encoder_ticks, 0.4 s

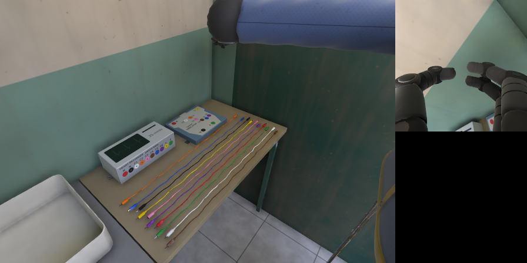R joints 89 -15 96 98 49 -81 4, 981 -591 489, 99 3 -17, -13 -52 -84, 19, tips 0 -22 159, 15 20 160, -15 20 160. Torso joints 931. Base. Camera 309 452 778, 48 -64 -60, -81 -59 -2
3060,1879,3141,3162,2603,1127,2096,19,0,-22,159,15,20,160,-15,20,160,931,0,0,2048

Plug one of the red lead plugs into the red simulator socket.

3004,1884,3074,3143,2614,1079,2085,19,0,-22,159,15,20,160,-15,20,160,930,0,0,2048
